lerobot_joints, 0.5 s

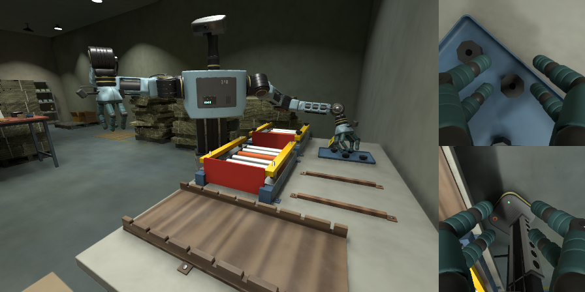R joints 81 100 -64 122 -79 104 -16, 332 -419 261, 0 0 -100, -78 -63 0, 39, tips 19 -28 131, 19 28 131, -19 28 131, -19 -28 131. L joints 126 134 -119 85 -93 64 -137, 252 676 53, 50 2 -87, 2 -100 -1, 43, tips 19 30 131, 19 -30 131, -19 -31 131, -19 31 131. Torso joints 808. Base. Camera 1086 -191 379, -94 19 -28, 20 98 -3
{"right_j1.pos": 81.4, "right_j2.pos": 100.0, "right_j3.pos": -64.2, "right_j4.pos": 121.8, "right_j5.pos": -79.4, "right_j6.pos": 103.7, "right_j7.pos": -15.7, "right_grip.pos": 35, "right_thumb_x.pos": 18.8, "right_thumb_y.pos": -27.7, "right_thumb_z.pos": 131.1, "right_index_x.pos": 18.6, "right_index_y.pos": 28.0, "right_index_z.pos": 131.0, "right_middle_x.pos": -18.6, "right_middle_y.pos": 27.7, "right_middle_z.pos": 131.1, "right_ring_x.pos": -18.6, "right_ring_y.pos": -27.9, "right_ring_z.pos": 130.9, "left_j1.pos": 125.7, "left_j2.pos": 134.4, "left_j3.pos": -119.0, "left_j4.pos": 84.9, "left_j5.pos": -92.9, "left_j6.pos": 64.3, "left_j7.pos": -136.7, "left_grip.pos": 39, "left_thumb_x.pos": 18.7, "left_thumb_y.pos": 29.9, "left_thumb_z.pos": 130.9, "left_index_x.pos": 18.6, "left_index_y.pos": -29.7, "left_index_z.pos": 130.6, "left_middle_x.pos": -18.6, "left_middle_y.pos": -30.5, "left_middle_z.pos": 130.5, "left_ring_x.pos": -18.6, "left_ring_y.pos": 30.5, "left_ring_z.pos": 131.2, "t1.pos": 807.9, "forward.pos": 0.0, "left.pos": 0.0, "turn_left.pos": 0.0}

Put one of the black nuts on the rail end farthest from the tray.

{"right_j1.pos": 81.4, "right_j2.pos": 100.0, "right_j3.pos": -64.2, "right_j4.pos": 121.8, "right_j5.pos": -79.4, "right_j6.pos": 103.7, "right_j7.pos": -15.7, "right_grip.pos": 35, "right_thumb_x.pos": 18.8, "right_thumb_y.pos": -27.7, "right_thumb_z.pos": 131.0, "right_index_x.pos": 18.6, "right_index_y.pos": 28.1, "right_index_z.pos": 131.0, "right_middle_x.pos": -18.6, "right_middle_y.pos": 27.6, "right_middle_z.pos": 131.0, "right_ring_x.pos": -18.6, "right_ring_y.pos": -28.4, "right_ring_z.pos": 130.8, "left_j1.pos": 127.3, "left_j2.pos": 134.2, "left_j3.pos": -123.3, "left_j4.pos": 82.5, "left_j5.pos": -92.6, "left_j6.pos": 61.0, "left_j7.pos": -138.3, "left_grip.pos": 26, "left_thumb_x.pos": 18.7, "left_thumb_y.pos": 21.8, "left_thumb_z.pos": 131.0, "left_index_x.pos": 18.6, "left_index_y.pos": -22.4, "left_index_z.pos": 131.1, "left_middle_x.pos": -18.6, "left_middle_y.pos": -23.3, "left_middle_z.pos": 131.0, "left_ring_x.pos": -18.6, "left_ring_y.pos": 22.8, "left_ring_z.pos": 131.3, "t1.pos": 807.9, "forward.pos": 0.0, "left.pos": 0.0, "turn_left.pos": 0.0}
